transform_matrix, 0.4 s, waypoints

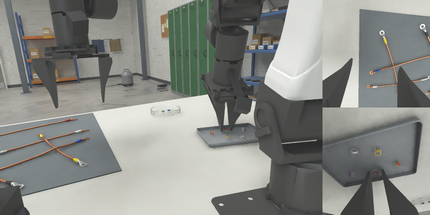R 293 -329 868, 34 -5 -94, 13 99 0, 19. L 270 -35 964, -2 -1 -100, -8 100 -1, 75. Camera -141 -97 1042, 95 -19 -26, -21 -98 -6
right matrix: -0.930 0.133 0.343 0.293 0.123 0.991 -0.050 -0.329 -0.346 -0.004 -0.938 0.868; gripper: 0.019
left matrix: -0.997 -0.078 -0.016 0.270 -0.078 0.997 -0.007 -0.035 0.017 -0.006 -1.000 0.964; gripper: 0.075

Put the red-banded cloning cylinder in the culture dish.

right matrix: -0.930 0.133 0.343 0.293 0.123 0.991 -0.050 -0.329 -0.346 -0.004 -0.938 0.867; gripper: 0.000
left matrix: -0.997 -0.078 -0.016 0.269 -0.078 0.997 -0.007 -0.035 0.017 -0.006 -1.000 0.964
